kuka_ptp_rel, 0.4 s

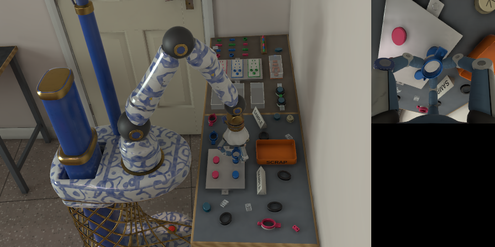R joints -18 28 -3 128 3 24 13, 398 96 810, 0 0 -100, 100 0 0, 35, tips 0 -26 132, 22 13 132, -22 13 132. Torso joints 500. Base. Camera 447 -1066 2035, -14 73 -67, 99 10 -11

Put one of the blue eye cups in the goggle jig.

PTP_REL {A1 -1.13, A2 3.25, A3 -0.14, A4 -0.58, A5 0.39, A6 -2.05, A7 1.49}
GRIP(20.3)
